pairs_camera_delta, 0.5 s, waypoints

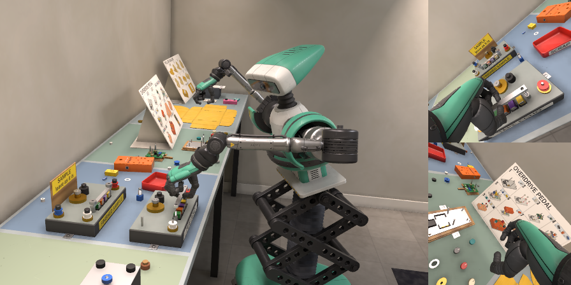R -50 -184 2069, -4 94 33, -94 8 -34, 16, tips 17 25 107, 17 68 108, 6 43 74, -10 40 66, -22 39 60. L -102 170 1266, -5 94 33, 99 10 -11, 1, tips 18 -34 106, 19 -57 108, 7 -44 63, -10 -42 57, -22 -41 51. Base. Camera 663, 5 -94 -33

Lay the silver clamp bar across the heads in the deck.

R: position x=+0 y=+0 z=+0 rotation rx=+0.0 ry=-0.4 rz=-0.3 grip=+1 thumb thumb_x=+0 thumb_y=-1 thumb_z=+1 index index_x=+0 index_y=+0 index_z=+0 middle middle_x=+0 middle_y=+0 middle_z=+0 ring ring_x=+0 ring_y=+1 ring_z=-2 little little_x=+0 little_y=+1 little_z=+0 | L: position x=-1 y=+7 z=+0 rotation rx=+0.0 ry=+0.0 rz=+1.6 grip=-1 thumb thumb_x=+1 thumb_y=-6 thumb_z=-2 index index_x=+1 index_y=+6 index_z=-4 middle middle_x=+0 middle_y=+0 middle_z=+0 ring ring_x=+0 ring_y=+1 ring_z=+0 little little_x=+0 little_y=+0 little_z=+0 | base forward=+0 left=+0 turn_left=+0.0
